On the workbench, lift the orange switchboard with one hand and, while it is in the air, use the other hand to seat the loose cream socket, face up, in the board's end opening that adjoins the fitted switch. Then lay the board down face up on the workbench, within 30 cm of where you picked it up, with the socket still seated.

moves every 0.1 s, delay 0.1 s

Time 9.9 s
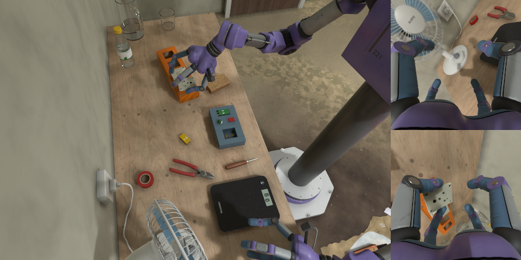C560 R489701427433573486435451558083t500446679i550500678m500549678r445502679 L545701267406526522523500597137t500579679i578500679m500422679r422500679

R502508502
R501503501500500499500
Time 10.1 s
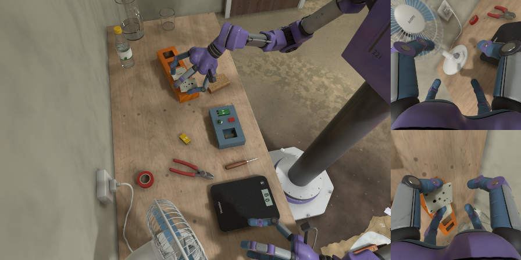C560 R489704428434573485434452558083t500446679i550500678m500549678r445502679 L545701267406526522523500597137t500579679i578500679m500422679r422500679

hold
hold
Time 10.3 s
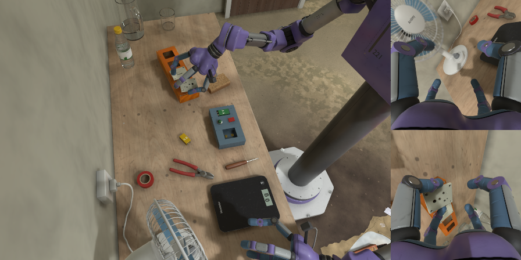C560 R490704428434574485434452558083t500446679i550500678m500549678r445502679 L545701267406526522523500597137t500579679i578500679m500422679r422500679

R499502500500500499500
R498505499499500498500
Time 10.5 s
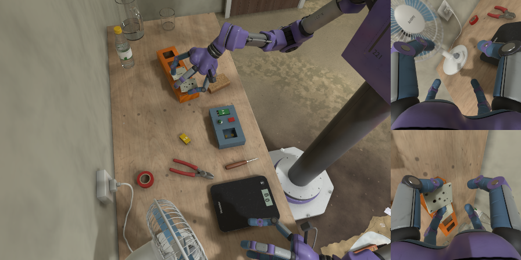C560 R490704428434574485434452558083t500446679i550500678m500549678r445502679 L545701267406526522523500597137t500579679i578500679m500422679r422500679

R498507499498500497500
R499507499t500503499r504497499
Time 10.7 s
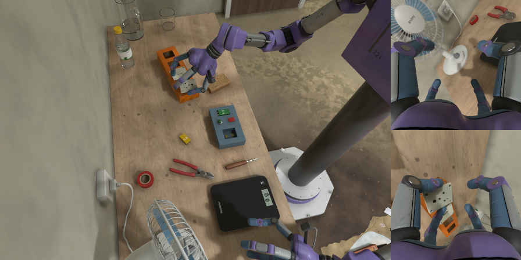C560 R489706428435575485433454558083t500446679i550500678m500549678r445502679 L545701267406526522523500597137t500579679i578500679m500422679r422500679

Rt500501500r501499500
R500502500500500499500t500499500i501500500m500501500r499500500
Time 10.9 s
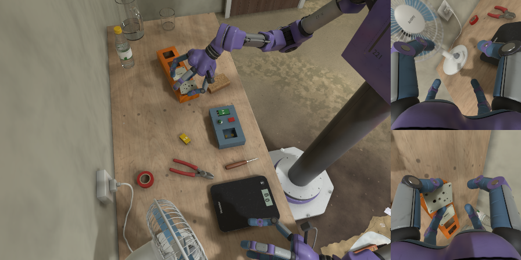C560 R489707428436575484432455559083t500446679i550500678m500549678r445502679 L545701267406526522523500597137t500579679i578500679m500422679r422500679

Rt500497500i504500500m500504500r497500500
Rt500495500i506500500m500506500r495500500
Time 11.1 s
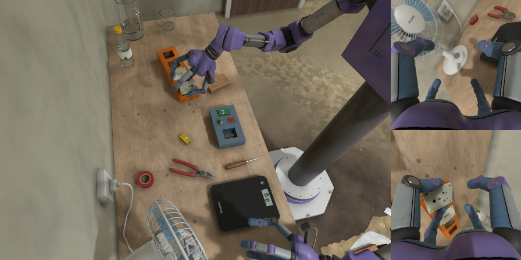C560 R489707428437576484432456559085t500445679i551500678m500549678r444503679 L545701267406526522523500597137t500579679i578500679m500422679r422500679

Rt500490499i511500500m500513500r489498499
Rt500493500i510500501r493498500
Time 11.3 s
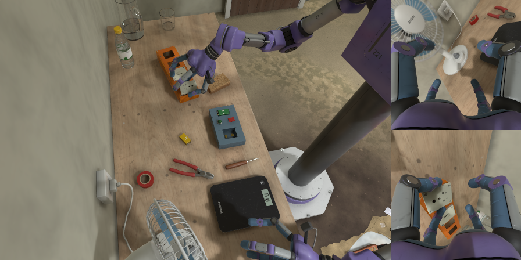C560 R489707428437576484432456559092t500442679i555500678m500553678r441502679 L545701267406526522523500597137t500579679i578500679m500422679r422500679

Rr497498500
R501498500t500496500i508500500m500508500r497499500
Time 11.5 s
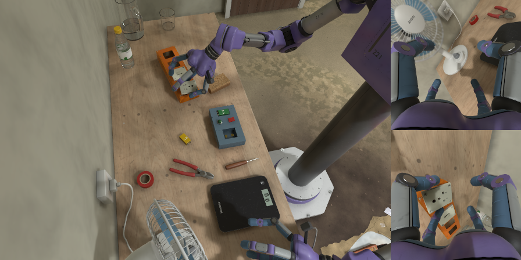C560 R489707428437576484432456559105t500436679i561500679m500561678r435501679 L545701267406526522523500597137t500579679i578500679m500422679r422500679

R502490500t500485500i517500500m500518501r485500500
R504481502t500473500i528500500m500528501r473500500
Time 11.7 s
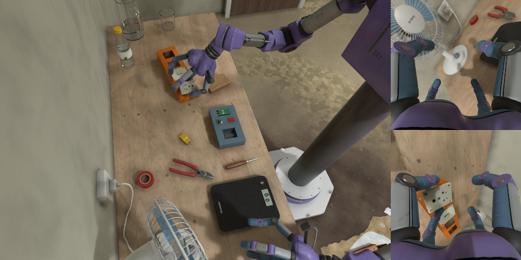C560 R489706428437576484432456559112t500434679i565500679m500565679r434500679 L545701267406526522523500597137t500579679i578500679m500422679r422500679

R505471506502497500500t500470500i529500500m500530500r471500500
R505467511506493499500t500482499m500520499
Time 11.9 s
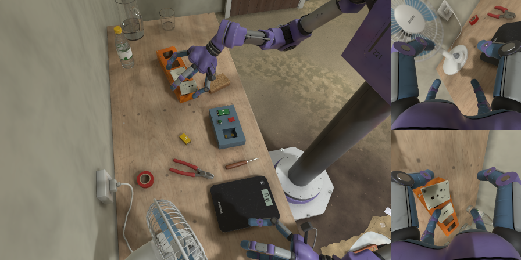C560 R490702428437576484432456558149t500415680i583500680m500583680r416500680 L545701267406526522523500597137t500579679i578500679m500422679r422500679

R500478517511487497500
R494493522515482496500
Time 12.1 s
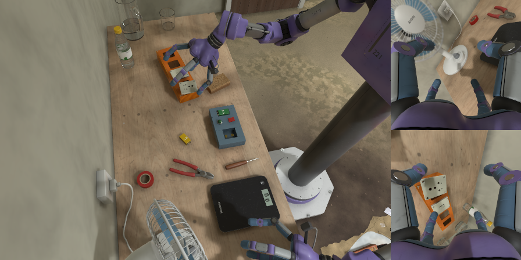C560 R491695431438577484428453551174t500403679i596500679m500596679r404500679 L545701267406526522523500597137t500579679i578500679m500422679r422500679

R490502526516479496500
R490503526516479497500i501500500
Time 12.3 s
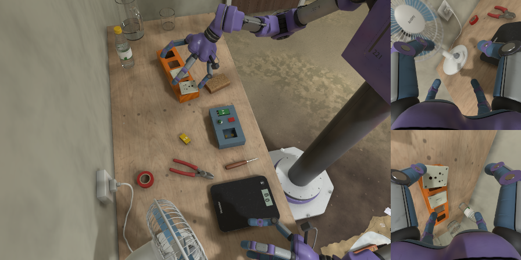C560 R490695436443581485421450535175t500403679i597500679m500597679r403500679 L545701267406526522523500597137t500579679i578500679m500422679r422500679

R491503526515479497500
R491504525514478496500
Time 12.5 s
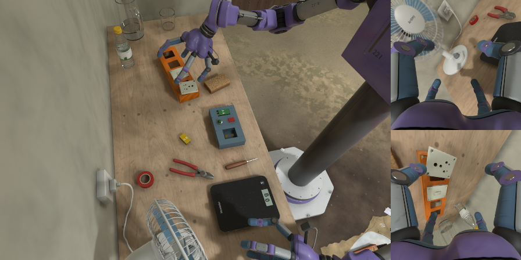C560 R488695441447583486416449516175t500403679i597500679m500597679r403500679 L545701267406526522523500597137t500579679i578500679m500422679r422500679

R490504525514477496500
R490504525514477496500
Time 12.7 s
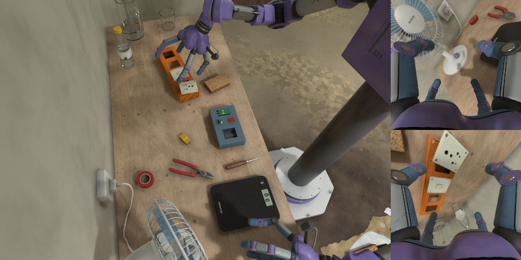C560 R486696447452586486413451496175t500403679i598500679m500597679r403500679 L545701267406526522523500597137t500579679i578500679m500422679r422500679

R491503525513477496500
R491504526512477496500
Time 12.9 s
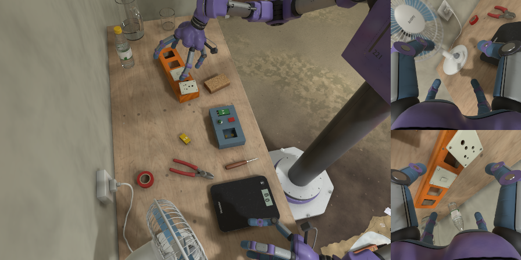C560 R484697452456589487414454477175t500403679i598500679m500597679r403500679 L545701267406526522523500597137t500579679i578500679m500422679r422500679

R491504526511477496500
R491504525511477496500
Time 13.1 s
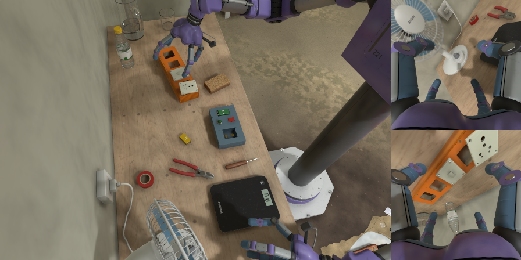C560 R482698458461591487419460458175t500403679i598500679m500597679r403500679 L545701267406526522523500597137t500579679i578500679m500422679r422500679

R490504525511476496500
R490504525510476496500
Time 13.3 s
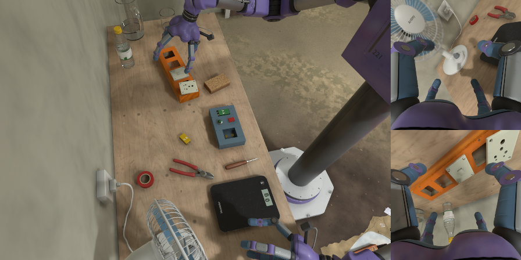C560 R480699463466593488426466442175t500403679i598500679m500597679r403500679 L545701267406526522523500597137t500579679i578500679m500422679r422500679

R491504525509476496500
R491504525509476496500
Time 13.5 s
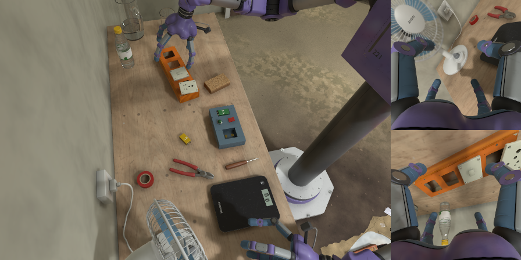C560 R478700468471595489437472427175t500403679i598500679m500597679r403500679 L545701267406526522523500597137t500579679i578500679m500422679r422500679

R491507524508476496500
R492512522507478496500
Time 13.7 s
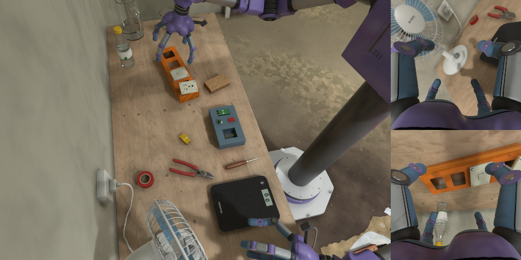C560 R476701474476597490451479416175t500403679i598500679m500597679r403500679 L545701267406526522523500597137t500579679i578500679m500422679r422500679

R495516515505486497500
R497518507503494499500
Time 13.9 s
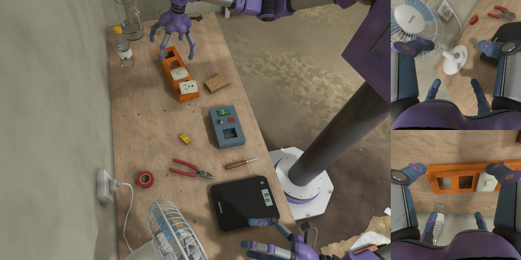C560 R475704478481598491464484408175t500403679i598500679m500597679r403500679 L545701267406526522523500597137t500579679i578500679m500422679r422500679

R499512502501498500500
hold
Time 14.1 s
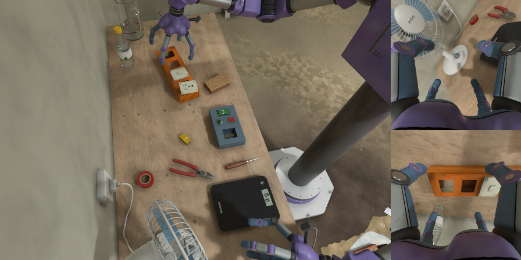C560 R475708479481598491466485407175t500403679i598500679m500597679r403500679 L545701267406526522523500597137t500579679i578500679m500422679r422500679

hold
hold
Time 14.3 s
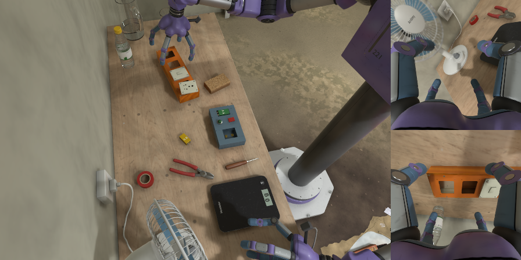C560 R475708479481598491467485407175t500403679i598500679m500597679r403500679 L545701267406526522523500597137t500579679i578500679m500422679r422500679

R499508500
R499517499
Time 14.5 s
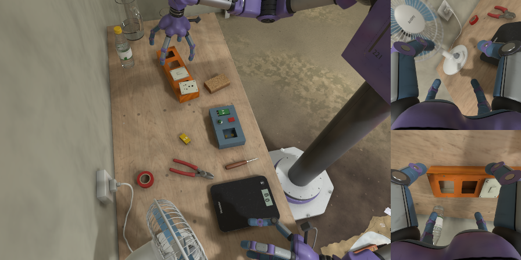C560 R475708479481598491467485407175t500403679i598500679m500597679r403500679 L545701267406526522523500597137t500579679i578500679m500422679r422500679

R498525498
R498528499
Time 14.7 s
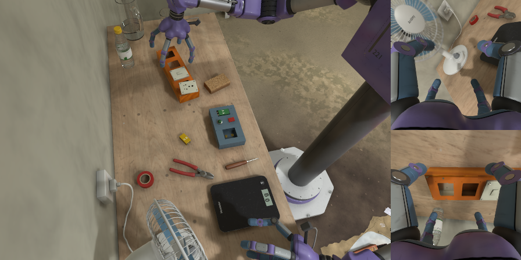C560 R474712479481598491467485407175t500403679i598500679m500597679r403500679 L545701267406526522523500597137t500579679i578500679m500422679r422500679

R499527500
R499523500t500506500i495500500m500495500r505500500
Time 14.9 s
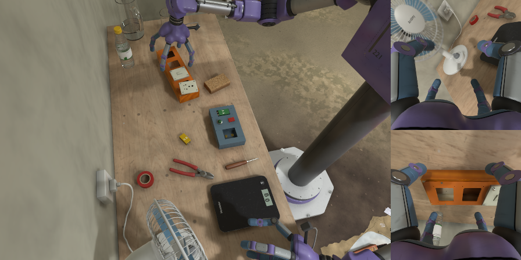C560 R474719479482598491467485407175t500403679i598500679m500597679r403500679 L545701267406526522523500597137t500579679i578500679m500422679r422500679

R500518500
R500513500t500510500i490500500m500490500r510500500
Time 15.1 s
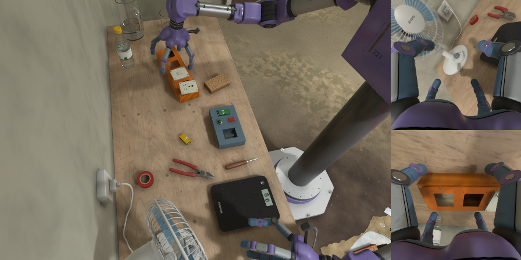C560 R474723479482598491467485407170t500406679i595500679m500595679r405500679 L545701267406526522523500597137t500579679i578500679m500422679r422500679

R500507500t500509500i488500500m500488500r512500500
Ri488500500m500488500r512500500
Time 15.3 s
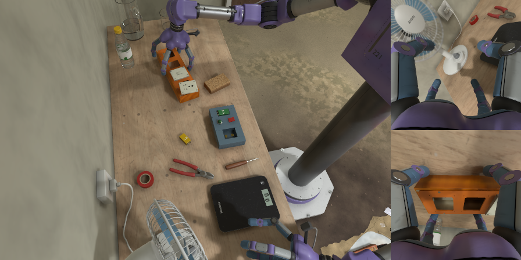C560 R474725479481598491467485407159t500411679i590500679m500590679r411500679 L545701267406526522523500597137t500579679i578500679m500422679r422500679

Rt500505500i488500500m500488500r512500500
Rt500505500i488500500m500501500r512500500
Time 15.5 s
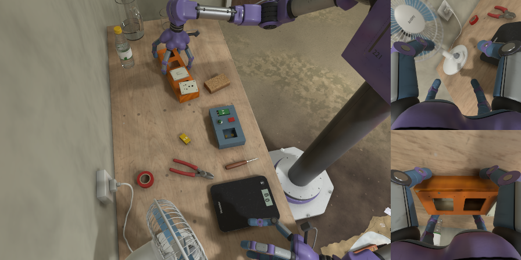C560 R474726478481598491467485407148t500416679i582500679m500583679r418500679 L545701267406526522523500597137t500579679i578500679m500422679r422500679

Rt500506500i501500500m500502500r499500500
Rt500504501i488501500m501485500r512499500
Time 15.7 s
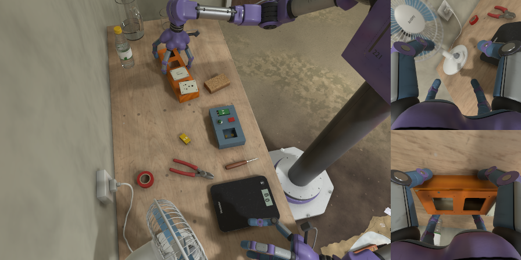C560 R474726479481598491467485407146t500417678i579499679m499583679r422501679 L545701267406526522523500597137t500579679i578500679m500422679r422500679

Rt500513501i473502498m501467498r527498498
R500498500t500522499i461502494m501456493r540497493
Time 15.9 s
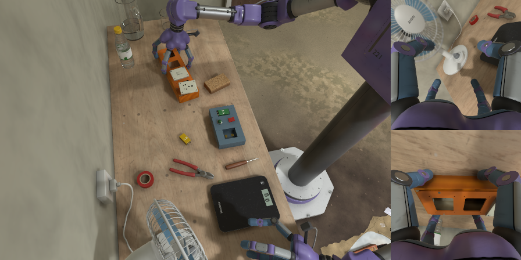C560 R474726479481598491467485407142t500418679i578499679m498580679r423502679 L545701267406526522523500597137t500579679i578500679m500422679r422500679

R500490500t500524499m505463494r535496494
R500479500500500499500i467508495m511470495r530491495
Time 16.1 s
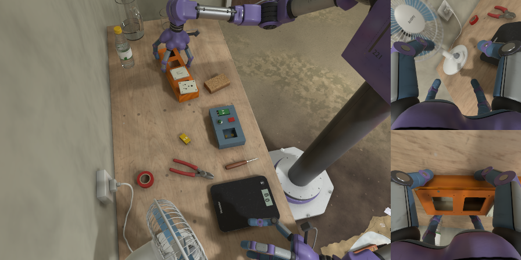C560 R474725478482598491466486407131t500419679i572493679m492570679r430506679 L545701267406526522523500597137t500579679i578500679m500422679r422500679

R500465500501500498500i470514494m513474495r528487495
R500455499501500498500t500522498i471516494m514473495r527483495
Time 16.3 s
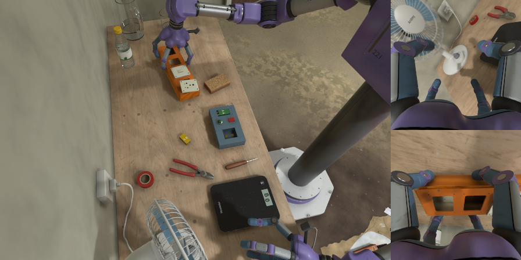C560 R474720479482598492466487407126t500422679i569490679m492568678r432509678 L545701267406526522523500597137t500579679i578500679m500422679r422500679

R501450494501500497500t500520498i472519494m515474495r526480495
R501451488500499497500i472520494m516474495r526478494
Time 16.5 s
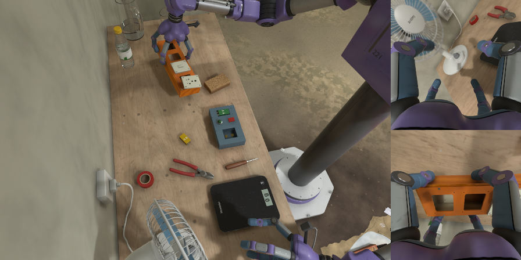C560 R474711478483598494466489407126t500423679i569490679m492568678r432509678 L545701267406526522523500597137t500579679i578500679m500422679r422500679

R502458476500499497500i472522494m517474495r526476494
R504467466500498497500i472523494m518474495r526474494 L500499501
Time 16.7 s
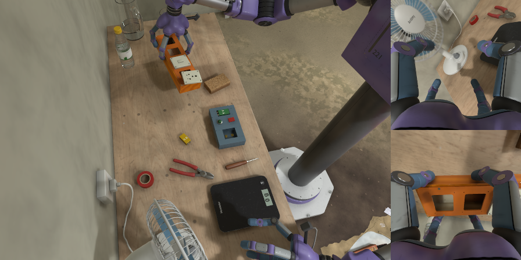C560 R474701475485599495466490406126t500423679i569490679m492568678r432509678 L545702267406526522523500597137t500579679i578500679m500422679r422500679

R505478456i472524493m519474495r526472494 L499495505496502499500
R505487451499498498500t500518499i471526493m520474495 L497489511492505497500
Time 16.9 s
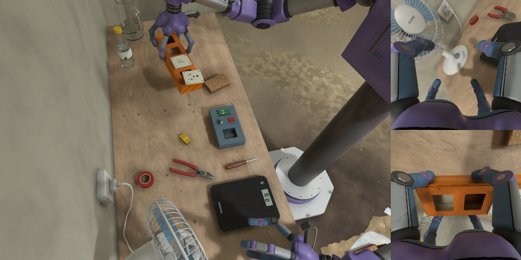C560 R476695468487599496467491406126t500423679i569491679m492568679r432509678 L545701267406527522523501597137t500579679i578500679m500422679r422500679

R506494448498498499500 L494481520487509495500
R506496447498497499500i471528493m522474495 L491476525484513494500
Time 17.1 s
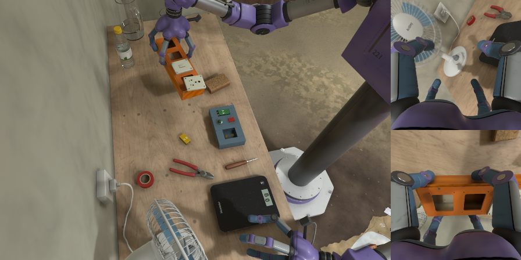C560 R477694457487599496468492406126t500422679i569491679m492568679r432508678 L544699271408531524527507596137t500579679i578500679m500422679r422500679

R507498449 L490473528482515493500
R506498449499498499500t499518498m524473494r525472494 L490472529482517493500
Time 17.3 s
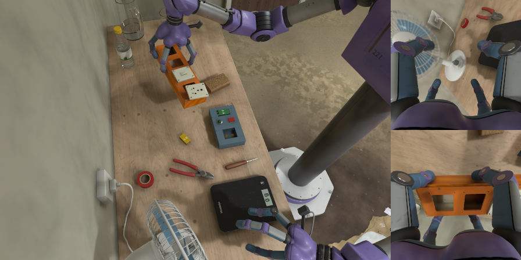C560 R479693446487599495470491405127t500422679i569491679m492569679r432508678 L542694276412538529537518591137t500579679i578500679m500422679r422500679

R506498449498497499500 L489471530482518494500
R506497448t499518498m525473493 L488472530483520495500
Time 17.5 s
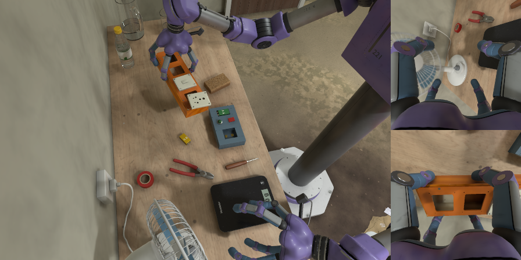C560 R480693436488599495471492405127t500422679i569491679m492569679r432508678 L540688283418546533549527583137t500579679i578500679m500422679r422500679

R506498449498498499500 L486473530484521496500
R506498449498498499500t499518499m527473493 L486473530485522497500
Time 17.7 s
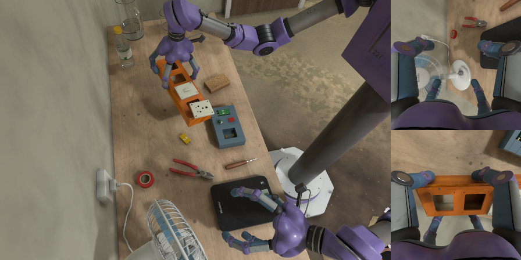C560 R481693425488599494473491404127t500422679i569491679m493569679r432508678 L537682289425553539561535571137t500579679i578500679m500422679r422500679

R507498449498497499500 L485474530486522497500
R507497449 L484474530488523497500
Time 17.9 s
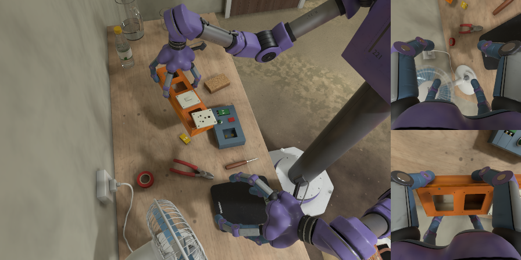C560 R483693414488599494474491404127t500422679i569491679m493569679r432508678 L535677296432559544572541556137t500579679i578500679m500422679r422500679

R507498449498498500500 L484475530489524498500
R506498449498498500500 L483475530490524500500
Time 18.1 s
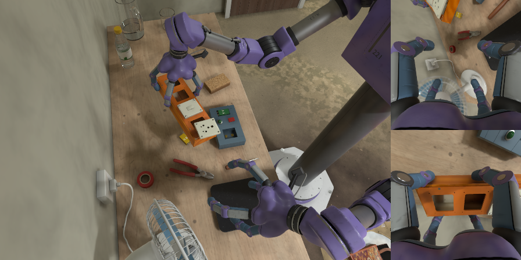C560 R485692403488599494476491403127t500422679i569491679m493569679r432508678 L531672302441564549581544540137t500579679i578500679m500422679r422500679

R506497449498498499500 L482475530492525501500
R506497449498498499500 L482476529493525501500
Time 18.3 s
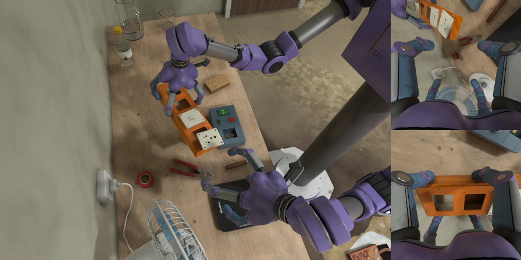C560 R486692393488599493477491403127t500422679i569491679m493569679r432509678 L528667309450567555586547521137t500579679i578500679m500422679r422500679

R506498450498498500500 L482478527494524501500
R507498453498498500500 L483479526496522502500
